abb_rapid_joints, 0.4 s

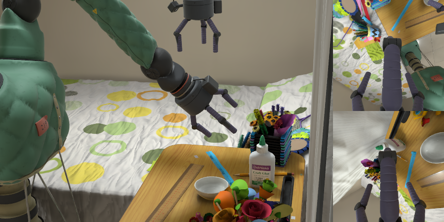R joints -3 41 23 85 2 -8 22, 704 -56 163, 63 29 -72, -28 -78 -56, 102. L joints -8 34 8 83 -23 61 20, 594 150 298, 0 0 -100, 0 -100 0, 102. Torso joints 226. Camera 909 -1260 698, -27 89 -37, 96 27 -5
T_ROB_R: MoveAbsJ [-2.9,40.9,23.4,84.9,2.0,-8.2,22.4], vmax, fine, tool0;
T_ROB_R: g_MoveTo 101.9;
T_ROB_L: MoveAbsJ [-7.5,33.7,7.6,82.6,-23.0,60.7,19.6], vmax, fine, tool0;
T_ROB_L: g_MoveTo 102.0;
Set_torso [225.7];

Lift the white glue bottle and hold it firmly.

T_ROB_R: MoveAbsJ [-5.2,46.0,29.3,84.1,10.2,-35.0,29.5], vmax, fine, tool0;
T_ROB_R: g_MoveTo 102.0;
T_ROB_L: MoveAbsJ [-7.5,33.7,7.6,82.6,-23.0,60.8,19.6], vmax, fine, tool0;
